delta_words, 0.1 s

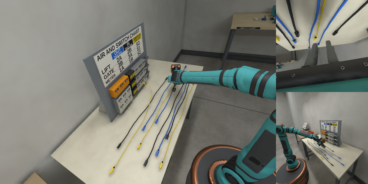R 212 671 883, 8 66 75, -99 -1 12, 22. Camera 756, -9 65 75, 99 13 0

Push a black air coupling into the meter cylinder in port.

R right 44 down 7 away 1 cw 15 tipright 1
